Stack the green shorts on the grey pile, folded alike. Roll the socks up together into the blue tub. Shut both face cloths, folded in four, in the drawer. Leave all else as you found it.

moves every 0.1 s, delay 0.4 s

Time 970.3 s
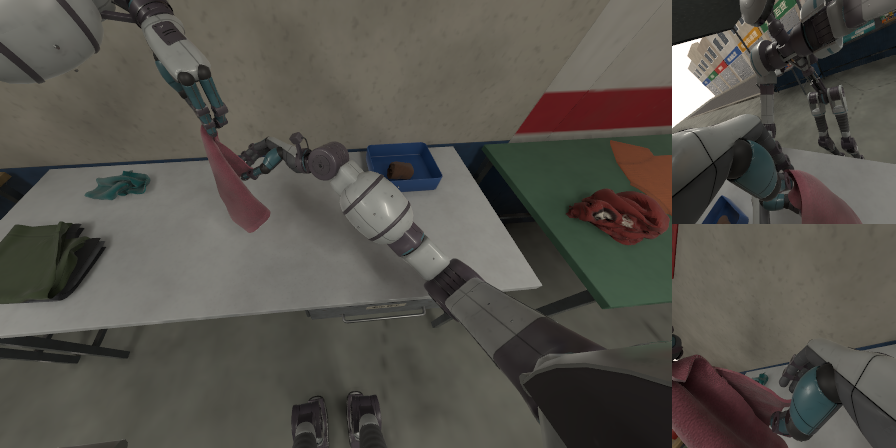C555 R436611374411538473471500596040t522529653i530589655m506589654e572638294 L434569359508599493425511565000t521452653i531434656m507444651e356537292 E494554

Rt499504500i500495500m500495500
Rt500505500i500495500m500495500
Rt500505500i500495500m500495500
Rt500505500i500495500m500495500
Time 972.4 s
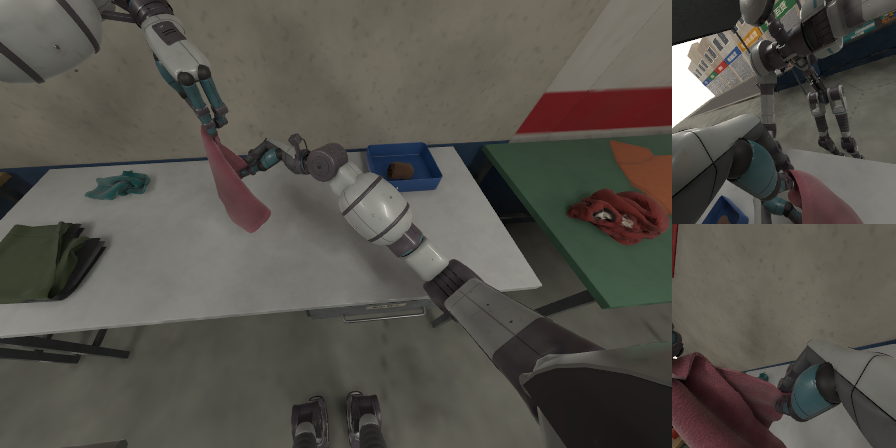C555 R435611373411538473471500596000t520549654i530565655m506564654e571638293 L434569359508599493425511565000t521452653i531434656m507444651e356537292 E494554

hold
hold
hold
hold
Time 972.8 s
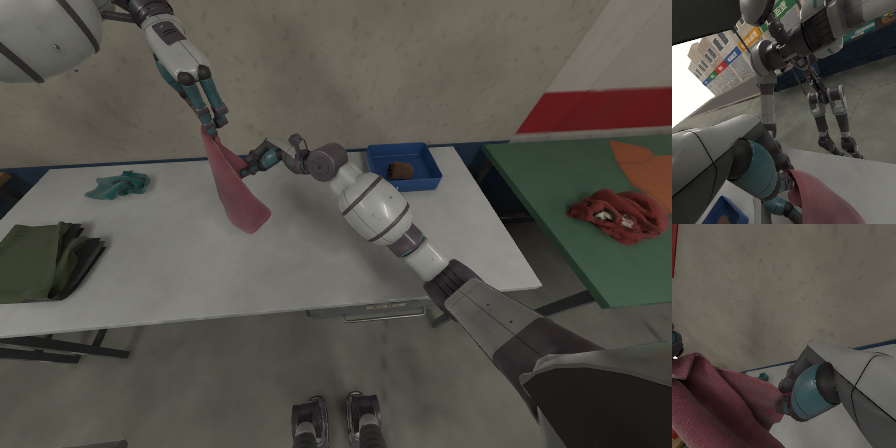C555 R435611373411538473471500596000t520549654i530564655m506564654e571638293 L434569359508599493425511565000t521452653i531434656m507444651e356537292 E494554

hold
hold
hold
hold
hold
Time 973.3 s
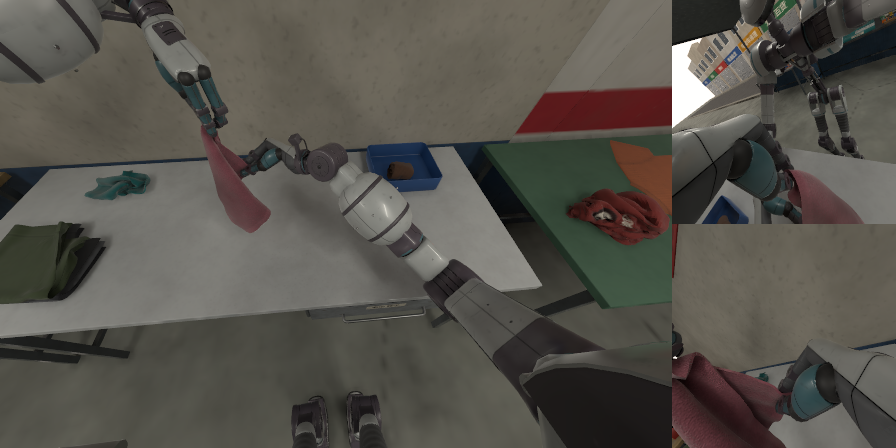C555 R435611373411538473471500596000t520549654i530564655m507563654e571638293 L434569359508599493425511565000t521452653i531434656m507444651e356537292 E494554

hold
hold
hold
hold
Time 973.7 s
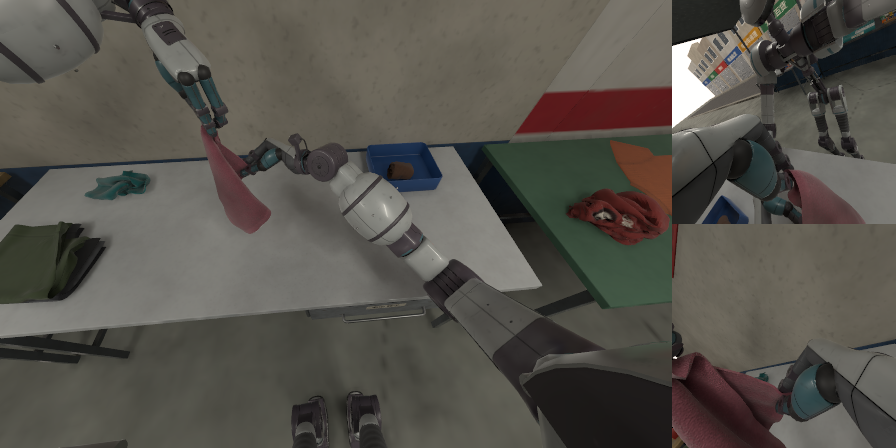C555 R435611373411538473471500596000t520549654i530564655m507563654e571638293 L434569359508599493425511565000t521452653i531434656m507444651e356537292 E494554

hold
hold
hold
hold
R503496500501501497500 L495500500500498501500
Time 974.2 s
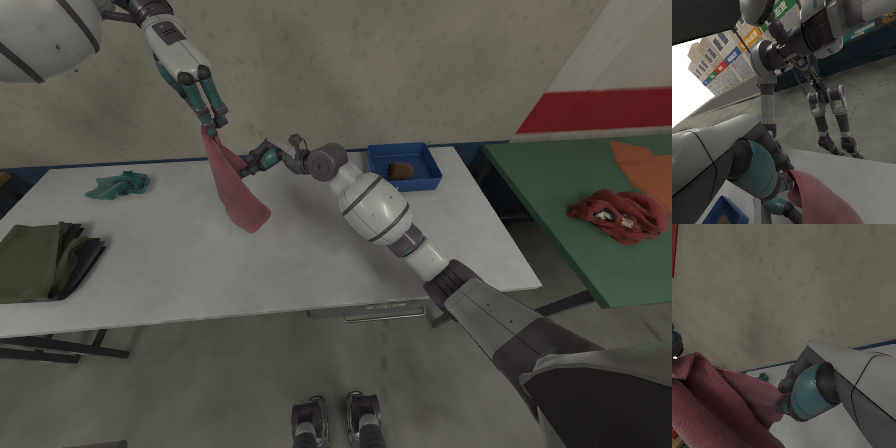C555 R435611373411538473471500596000t520549654i530564655m507563654e571638293 L434569359508599493425511565000t521452653i531434656m507444651e356537292 E494554

R507492501503501495500 L490499501500495501500
R509488501504501493500 L487498501500493501500
R510487500504502492500 L486499500499492501500
R511484500505502490500 L484499501499490501500e490497487
R512482499505502489500 L483499502499488501500e489496485
R512478499506502488500 L482499502499487501500e489497484
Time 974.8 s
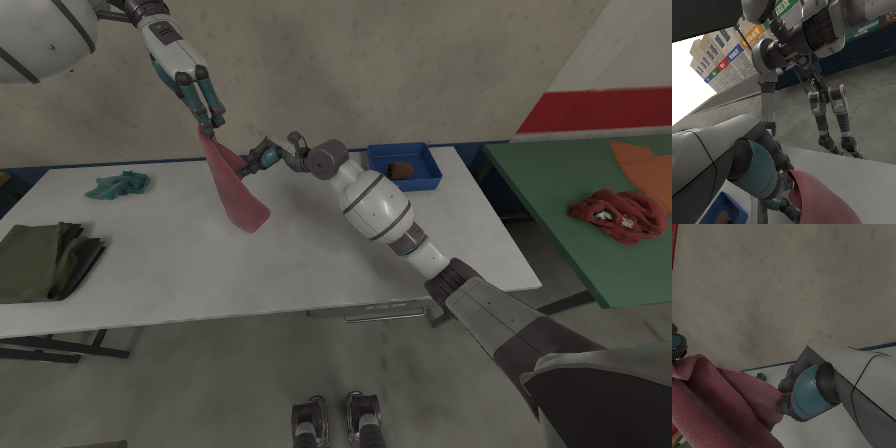C555 R437609373412541475472499596000t520549654i530564655m507563654e572637294 L432569359507599493422510562000t521452653i531434656m507444651e355536290 E494554

R511477498507502486500 L482500502499486501500
R510474497507503485500 L482501503499484501500
R508474496507503485500 L483504503499484501500
R507473497507503485500 L484507502499484501500
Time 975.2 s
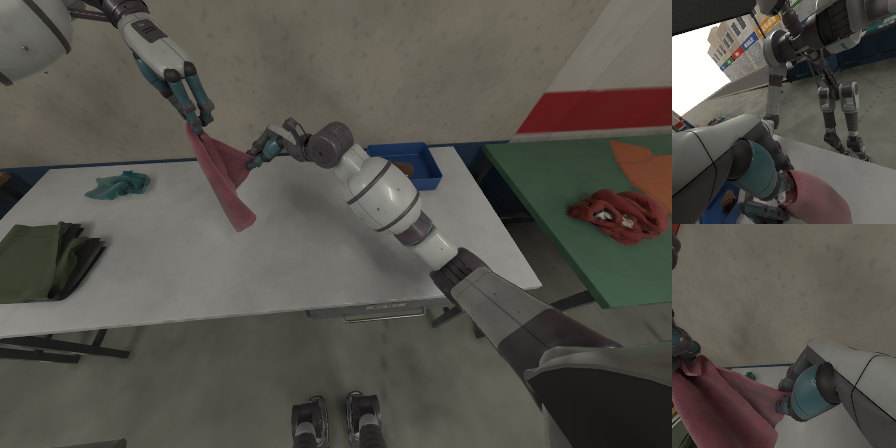C555 R441605374417553480474497597000t520549654i530564655m507563654e575632300 L427569360507600493415510552000t520452653i531434656m507444651e351536285 E494554

R506474496507503485500e497469528 L486509503499484500500
R505475496506503487500e496470526 L488512503499486500500
R504477496506503488500i498472487 L491513502500487500500
R503480496505503490500 L493512502500489500500
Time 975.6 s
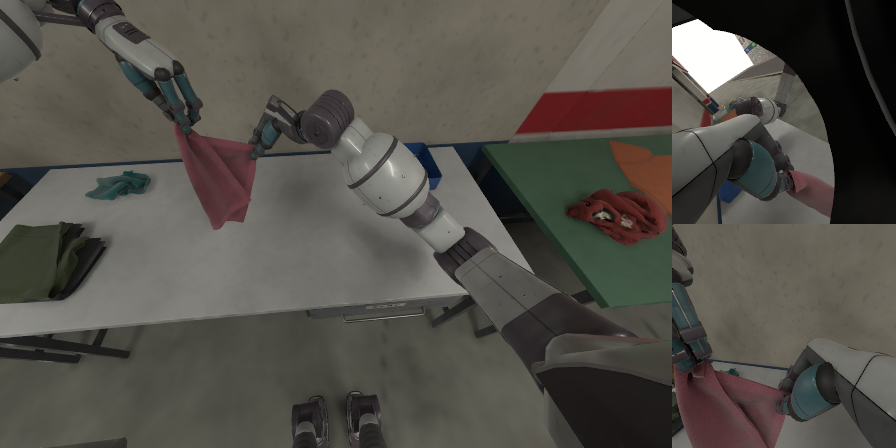C555 R447594373431572491478491597000t520549654i530564655m507563654e576623309 L418570361507599492405509529000t520452653i531434656m507444651e346536278 E494554

R501483496504502491500 L494511501500491500500e494500489
R501485496503502492500 L495510501500492500500
R501487497503501493500 L496508502500493500500
R501492498 L498505501500496500500
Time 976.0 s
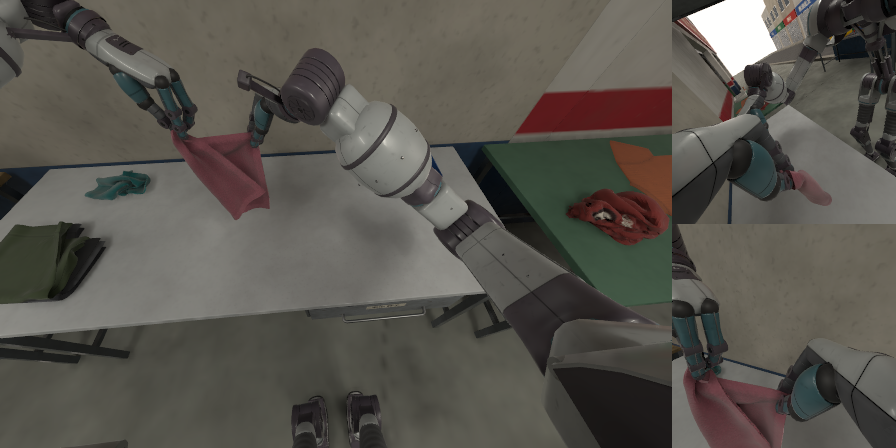C555 R450584372446584502481486597000t520549654i530564655m507563654e575611319 L413575362508599492401509508000t520452653i531434656m507444651e342538271 E494554

R501497500 Lm500506497
hold
hold
hold
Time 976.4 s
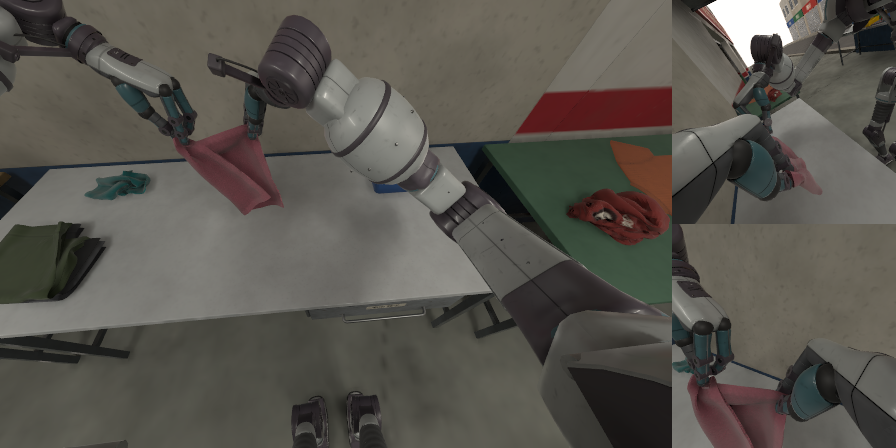C555 R450578370456590508482483597000t521548654i531564655m507563654e571603325 L411579363509599492401509495000t520452653i531434656m507444651e340539267 E494554

hold
hold
hold
R500499501500500500500 L500501500499497500500
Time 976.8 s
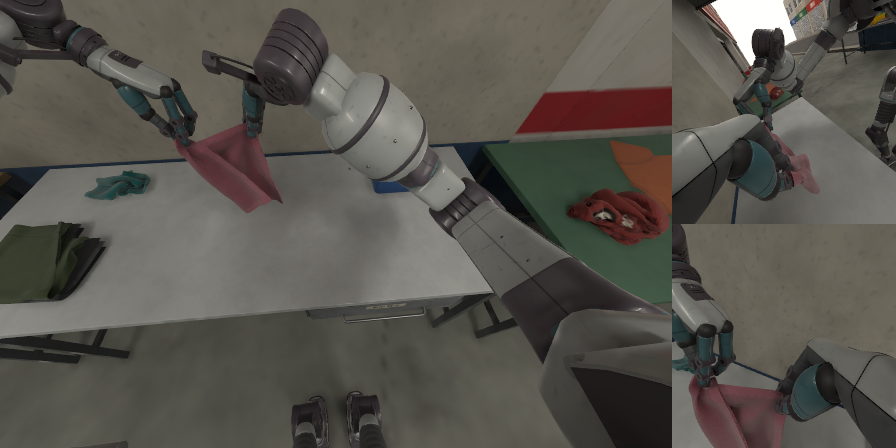C555 R450577370457590508481483597000t521549654i531564655m507563654e571602326 L411579363509599493401509494000t519452653i531434656m506444651e339539267 E494554

R498499501 L500503500498494500500t505474489i498519492m500497500
R497498500501501499500 L499503500498493500500t502501498i499496499m499482503
R497498500 L499503499499493500500t502520500i498479499m499467505
R498497500501500499500 L500502499499492500500t502526501i498477500m500475503
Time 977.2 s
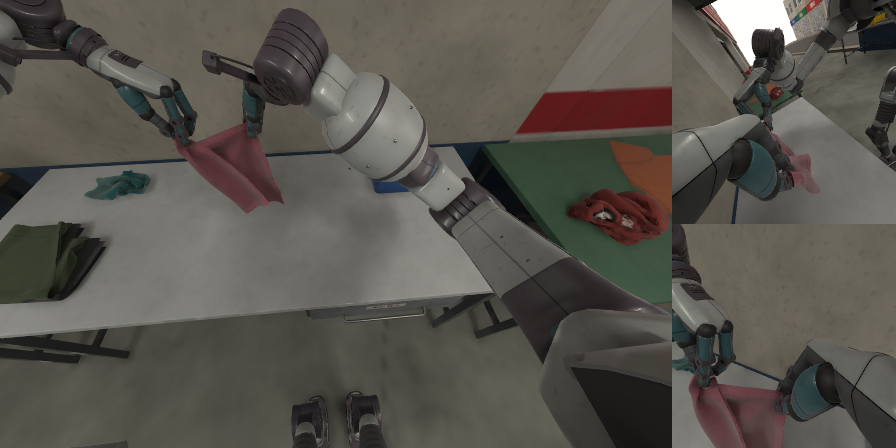C555 R450577370457590508481483597000t521549654i531564655m507563654e571602326 L411579363510599493401509494000t519452653i531434656m506444651e339539267 E494554

R498498499501500499500 L501501500498492500500t502524501i498476498m500482501
R499497499501501498500 L500500500498491500500t500509500i500490499m500493499
R499497500501501497500 L498501500497490499500t500501500i500498499
R499495500502501496500 L495500500497489498500i501502500
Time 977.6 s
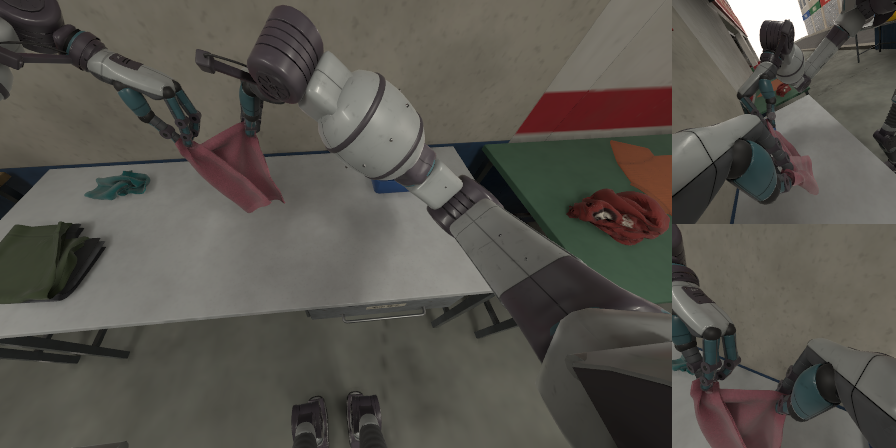C555 R449576370459591509482482597000t521549654i531564655m507563654e569601327 L411580363511599491402509484007t520455652i531428655m506427654e338539264 E494554

R500494499503502495500 L493500499496489498500i500502500e496497490
R500494499503502494500 L490500499496487498500
R501494499502502494500 L489500498495487498500
R501493500502502494500 L488502498494487497500
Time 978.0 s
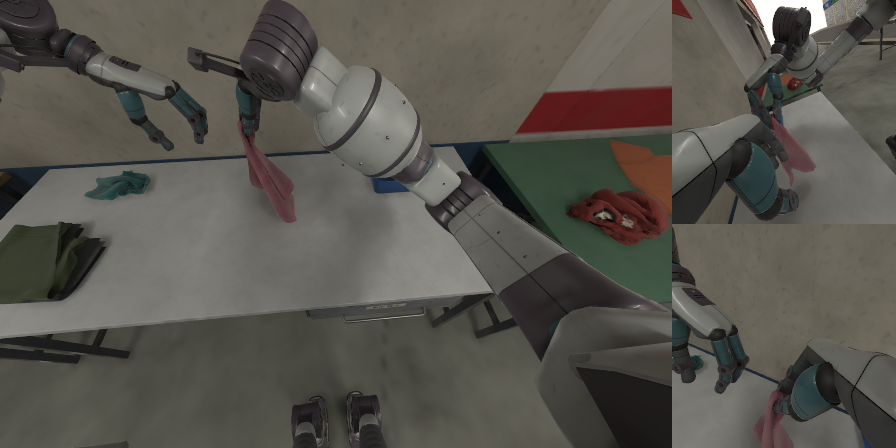C555 R449575370461592511482481597000t521549654i531564655m507563654e568599328 L411581363512599489405508470047t521476653i530407654m506409654e337540261 E494554

R500493500503502495500 L486503499494486495500
R500492500503502495500 L484508500493486494500
R500493499502502495500 L481513499492486493500
R500491500502502495500 L480518499492486493500
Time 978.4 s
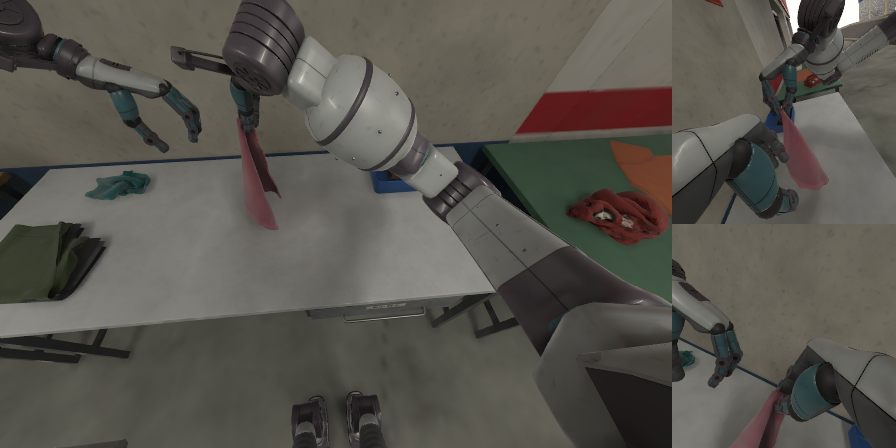C555 R450573370469594516483479596000t521549654i531564655m507563654e565594331 L407581362517597485412508453045t522475653i530409654m506409654e335539257 E494554

R501492500502501495500 L479523499492486492500
R501493500502501495500 L480526499492486492500e496505486
R500493500502502496500 L483527499492486492500
R500494500502502496500 L487525500492486493500
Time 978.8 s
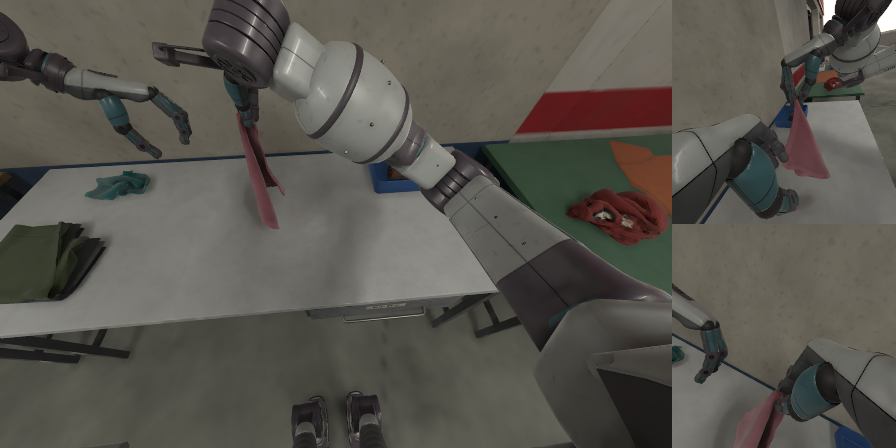C555 R450570370476595520484476596000t521549654i531564655m507563654e563589333 L402583362527594480423509437045t522475653i530409654m506409654e333541251 E494554

R500496499502501496500e498487505 L491525500493486493500
R499497499502501497500e501485505 L495522500494486492500
R500498500501501497500e502484505 L498521499496487491500
R500498500501501498500e503484505 L500518498497488491500
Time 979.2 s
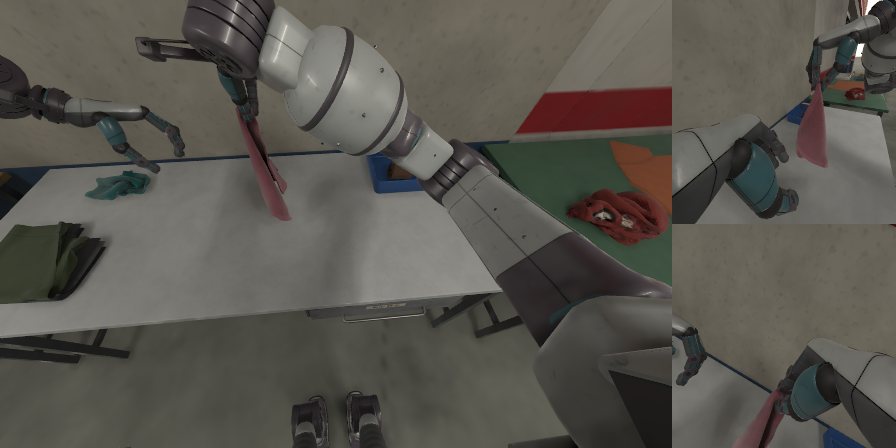C555 R451567370484596523485474595000t521549654i531564655m507563654e560584335 L394594361544586476441508419045t522475653i530409654m506409654e331544245 E494554

R500499500501501498500e503486504 L501518498497488492500
R500498500e501490503 L501517499497489492500
R500498500500500498500 L502516499497490492500
R500500500500500498500 L503516498497490493500
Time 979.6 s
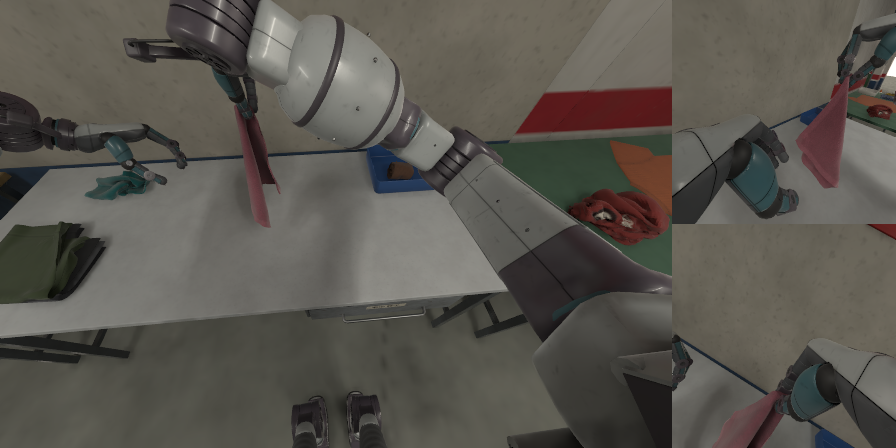C555 R451566370488596526486472595000t521549654i531564655m507563654e560578337 L391602361557579477457505410045t522475653i530409654m506409654e330547240 E494554

R499498500 L504513499498491494500
R500499500501501499500 L504513499498492495500
L505512499498493495500
R500500500500500498500 L505510499498493495500
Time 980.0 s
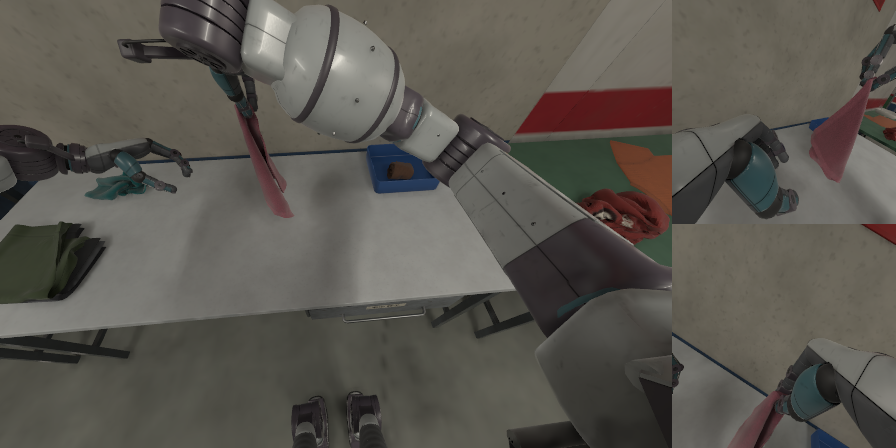C555 R451565370492596527486472595000t521549654i531564655m507563654e561574339 L393610361571569485475504403045t522475653i530409654m506409654e329549236 E494554

R499500500500500498500 L506510499498493495500
L506510499498494496500
L505509499498495497500
L503505499499497498500
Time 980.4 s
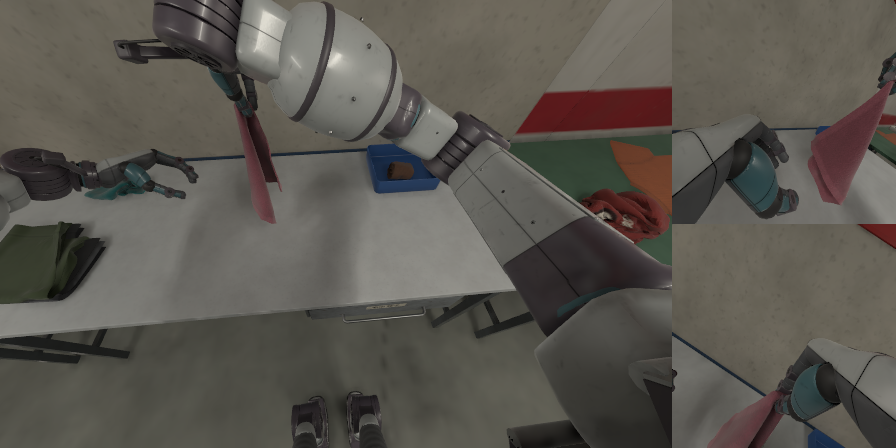C555 R451564370493596528486471595000t521549654i531564655m507563654e560573339 L395615361578562492488502401045t522475653i530409654m506409654e329551233 E494554

L501502500500499499500
L500500500
hold
hold
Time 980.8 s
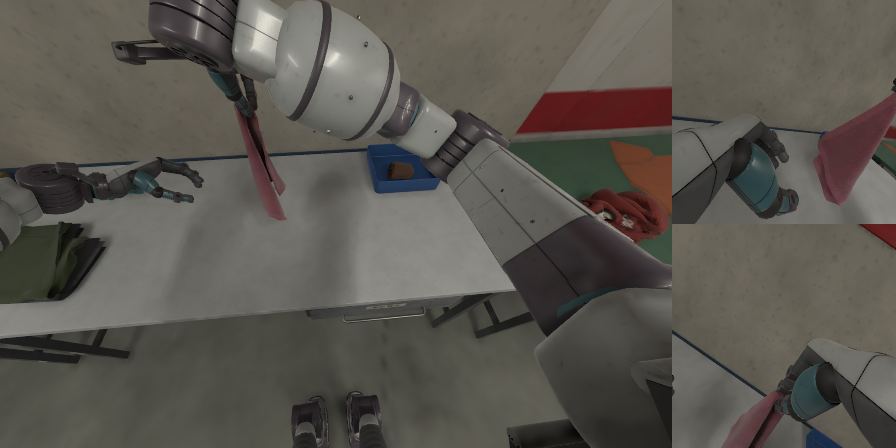C555 R451564370495596528485471595000t521549654i531564655m507563654e560572339 L397619361582557497497500400045t522475653i530409654m506409654e329552231 E494554

hold
hold
hold
hold
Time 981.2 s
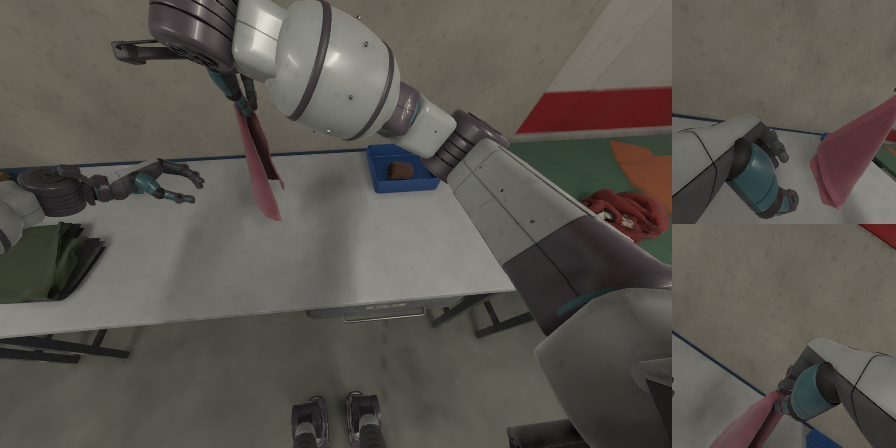C555 R451564370495596528486471595000t521549654i531564655m507563654e559572339 L397620361583556498498500400045t522475653i530409654m506409654e328552231 E494554

hold
hold
hold
hold
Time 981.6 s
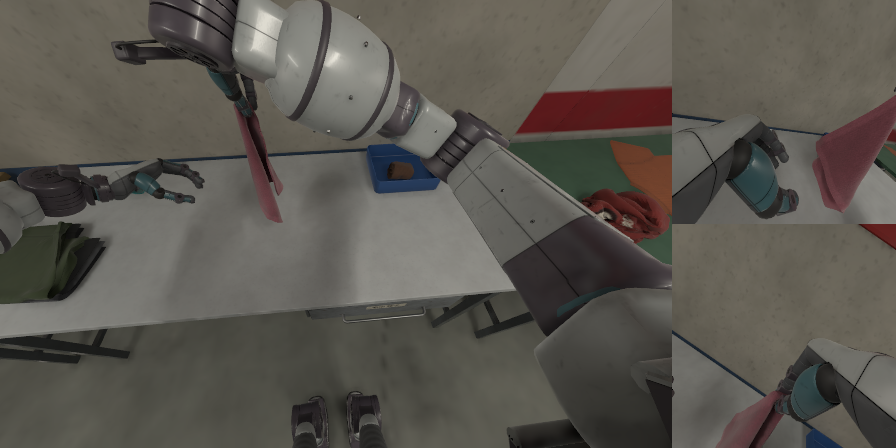C555 R451564370495596528485471595000t521549654i531564655m507563654e560572339 L397620361583556498498500400045t522475653i530409654m506409654e328553231 E494554

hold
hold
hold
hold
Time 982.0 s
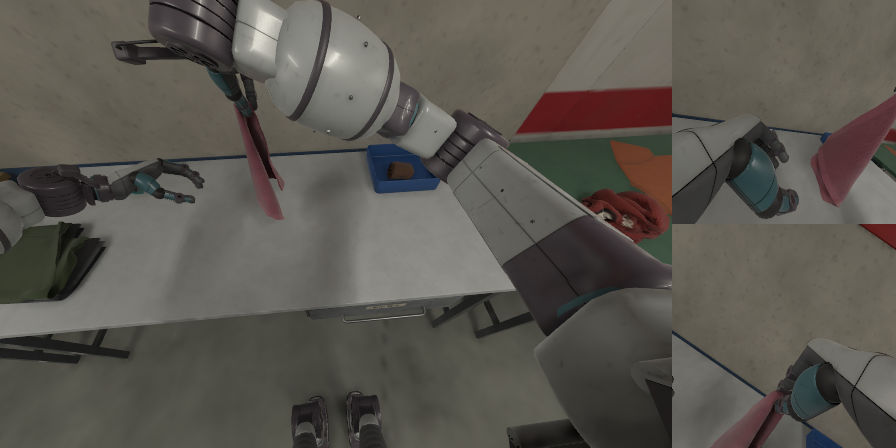C555 R451564370495596528485471595000t521549654i531564655m507563654e560572339 L397620361583556498498500400045t522475653i530409654m506409654e328552231 E494554

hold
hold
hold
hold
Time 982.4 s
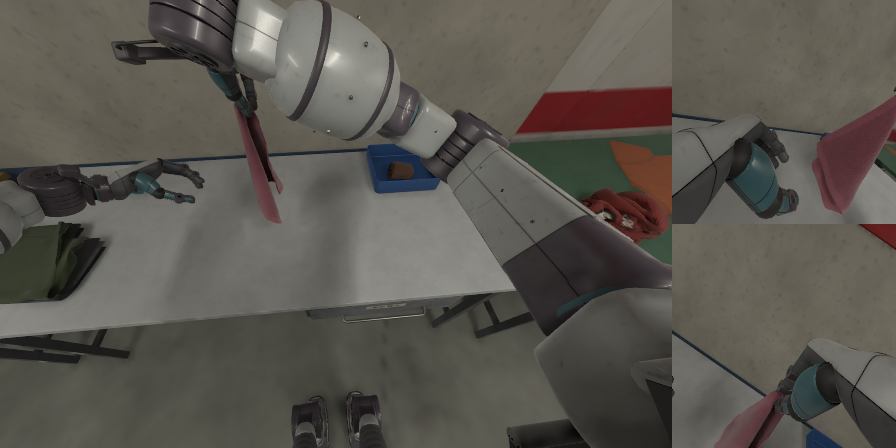C555 R451564370495596528485471595000t521549654i531564655m507563654e560572339 L397620361583556498498500400045t522475653i530409654m506409654e328552231 E494554

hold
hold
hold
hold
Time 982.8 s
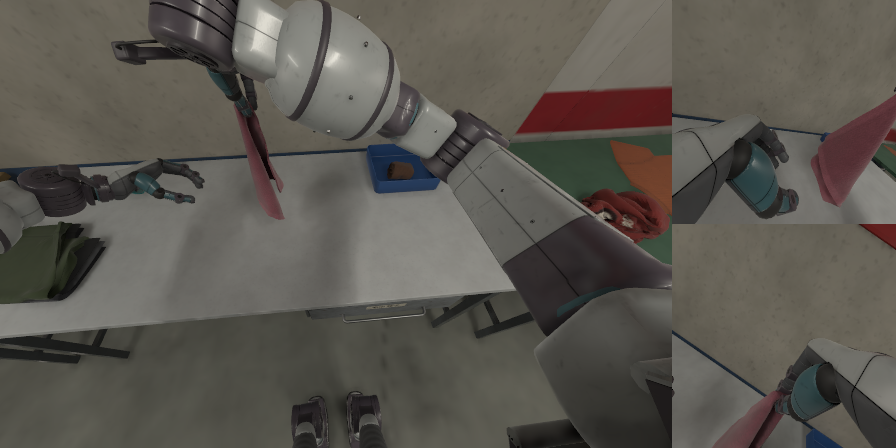C555 R451564370495596528486471595000t521549654i531564655m507563654e560572339 L397620361583556498498500400045t522475653i530409654m506409654e328552231 E494554

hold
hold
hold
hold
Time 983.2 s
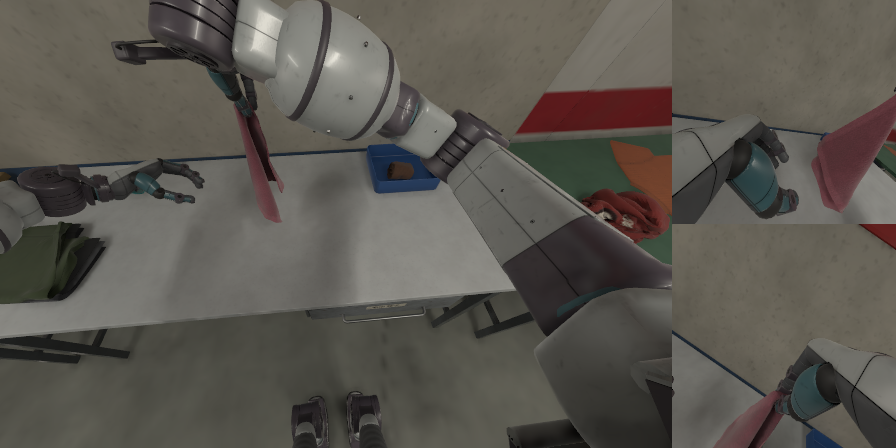C555 R451564370495596528485471595000t521549654i531564655m507563654e560572339 L397620361583556498498500400045t522475653i530409654m506409654e328552231 E494554

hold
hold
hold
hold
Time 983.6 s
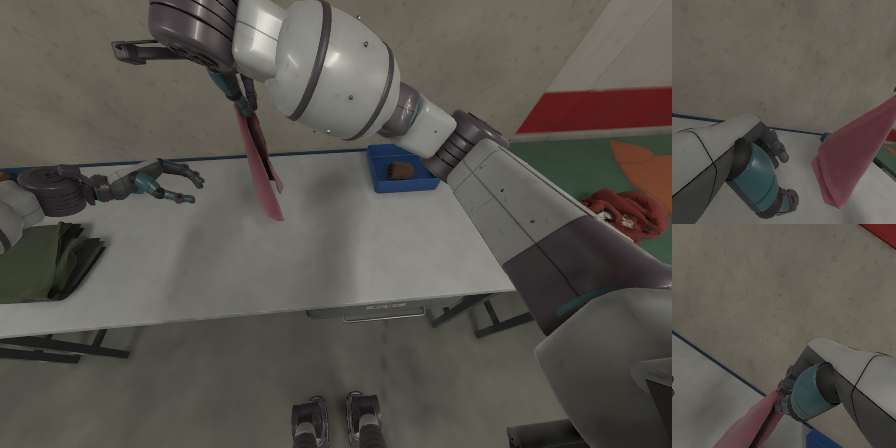C555 R451564370495596528486471595000t521549654i531564655m507563654e560572339 L397620361583556498498500400045t522475653i530409654m506409654e328552231 E494554

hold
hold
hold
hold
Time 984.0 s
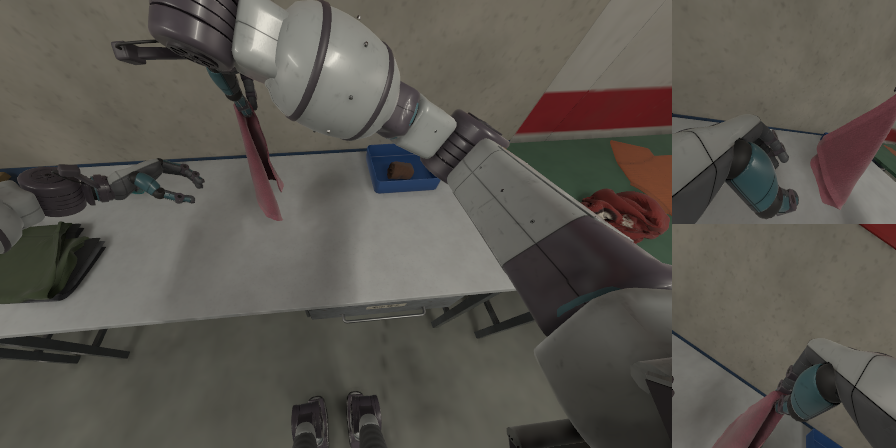C555 R451564370495596528486471595000t521549654i531564655m507563654e560572339 L397620361583556498498500400045t522475653i530409654m506409654e328552231 E494554

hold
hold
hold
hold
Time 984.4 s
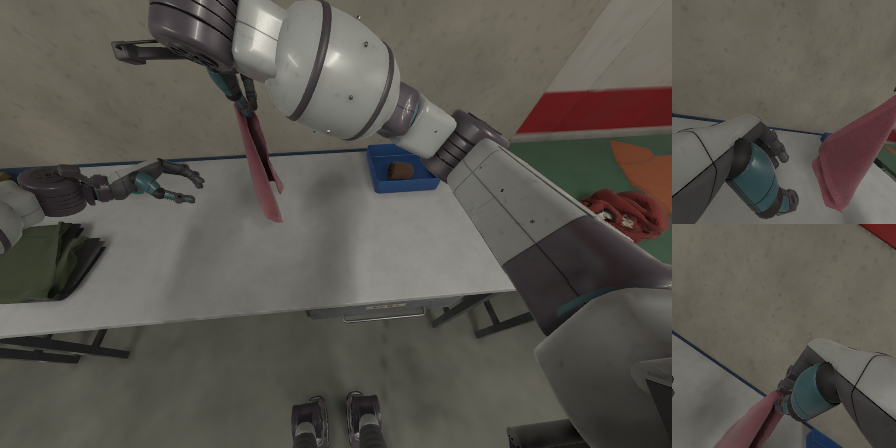C555 R451564370495596528485471595000t521549654i531564655m507563654e560572339 L397620361583556498498500400045t522475653i530409654m506409654e328552231 E494554

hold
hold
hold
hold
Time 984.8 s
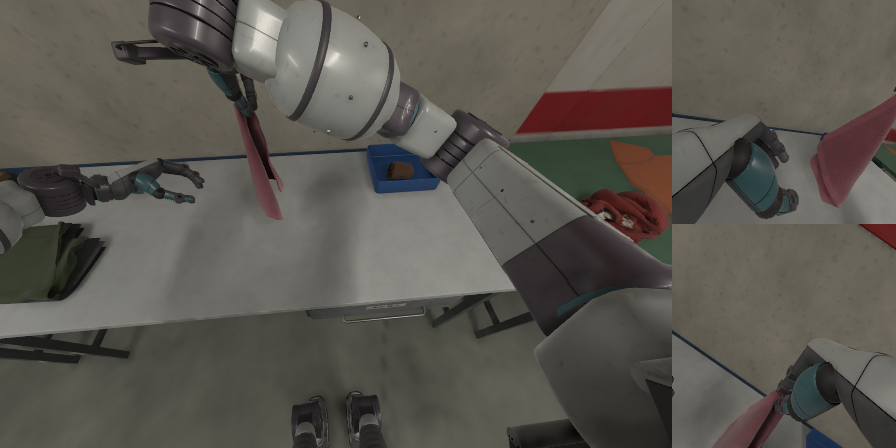C555 R451564370495596528485471595000t521549654i531564655m507563654e560572339 L397620361583556498498500400045t522475653i530409654m506409654e328552231 E494554

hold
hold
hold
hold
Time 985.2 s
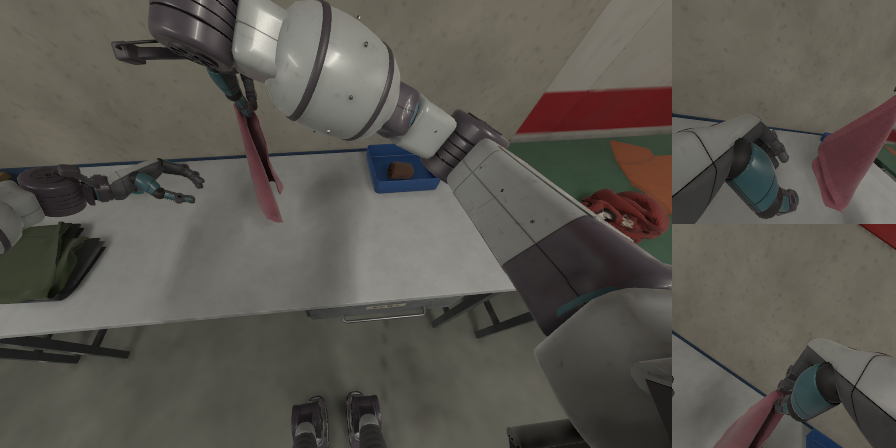C555 R451564370495596528485471595000t521549654i531564655m507563654e560572339 L397620361583556498498500400045t522475653i530409654m506409654e328552231 E494554

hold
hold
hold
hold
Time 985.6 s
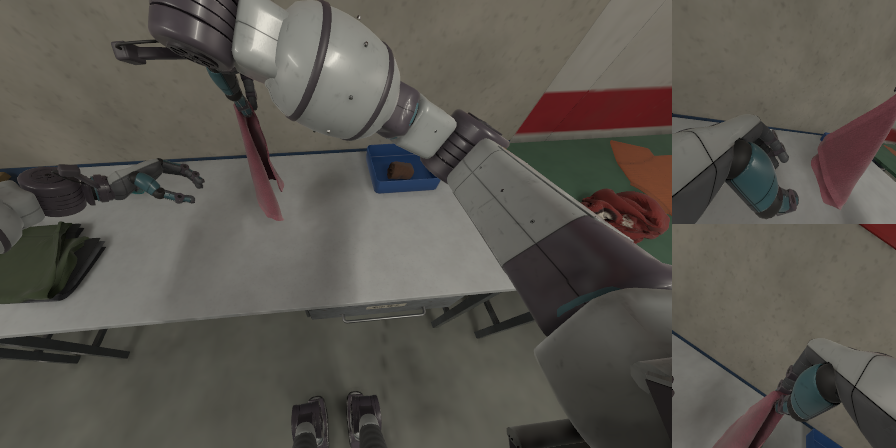C555 R451564370495596528486471595000t521549654i531564655m507563654e560572339 L397620361583556498498500400045t522475653i530409654m506409654e328552231 E494554

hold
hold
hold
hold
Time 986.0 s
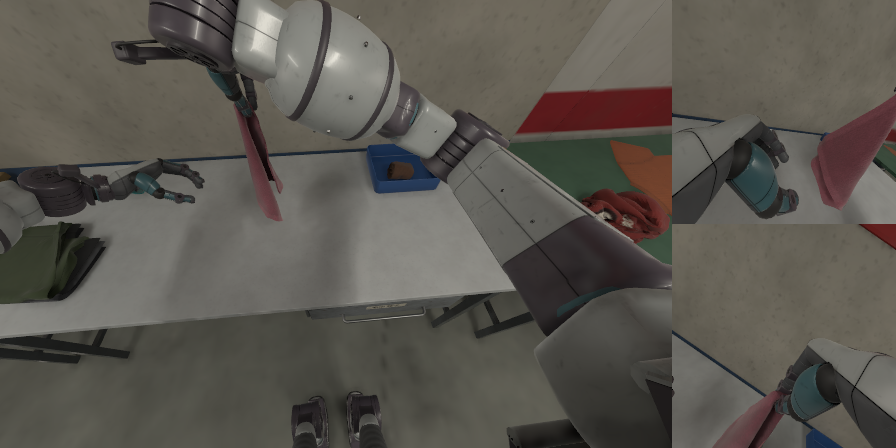C555 R451564370495596528485471595000t521549654i531564655m507563654e560572339 L397620361583556498498500400045t522475653i530409654m506409654e328552231 E494554

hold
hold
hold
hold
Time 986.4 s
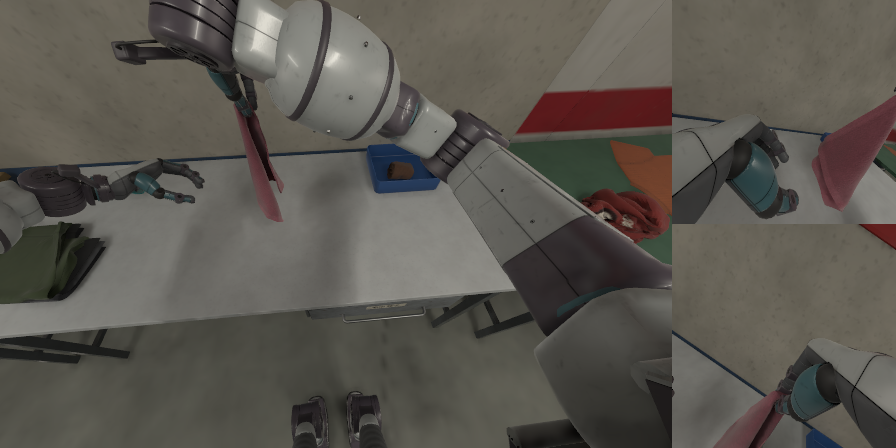C555 R451564370495596528485471595000t521549654i531564655m507563654e560572339 L397620361583556498498500400045t522475653i530409654m506409654e328552231 E494554

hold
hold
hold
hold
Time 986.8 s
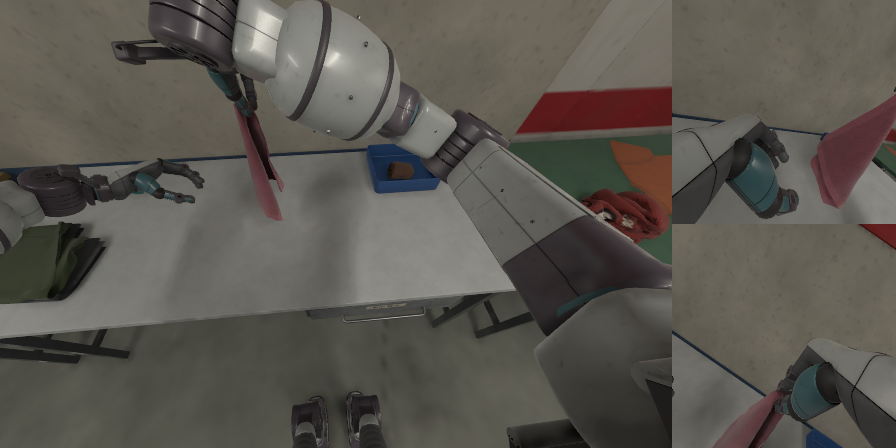C555 R451564370495596528486471595000t521549654i531564655m507563654e560572339 L397620361583556498498500400045t522475653i530409654m506409654e328552231 E494554

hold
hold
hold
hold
